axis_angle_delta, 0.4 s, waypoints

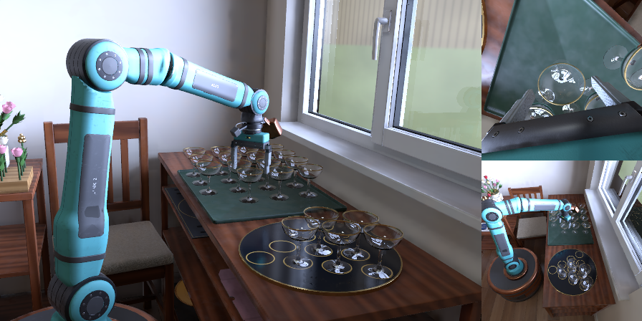R 370 526 882, 0 0 -100, -98 18 0, 110. Base. Camera 743 -934 1295, -26 93 -25, 96 28 3

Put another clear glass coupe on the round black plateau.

position: 0.0 0.0 -1.8
base: 0.0 0.0 0.0
